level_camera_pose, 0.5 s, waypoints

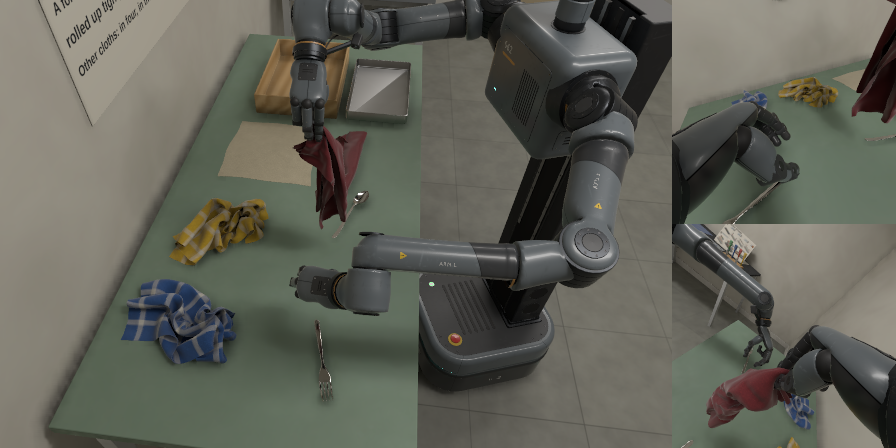R -37 599 798, -1 98 -17, -9 -17 -98, 0, tips 16 36 125, 24 49 124, 6 47 124, -14 43 56. L -22 831 606, 10 86 49, 98 1 -22, 38, tips 17 -20 124, 26 -74 125, 6 -75 124, -13 -40 67. Base. Camera 963, 1 73 68, 100 -1 0
R491650450499598483491483402000t500500500i500500500m500500500r500500500 L494708401510586549598501478038t500500500i500500500m500500500r500500500 B500500500

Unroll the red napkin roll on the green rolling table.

Rt505534485i499486494m500487492r500499500 L492706421508573568599501487029t500496499i500504500m500503500r500501499
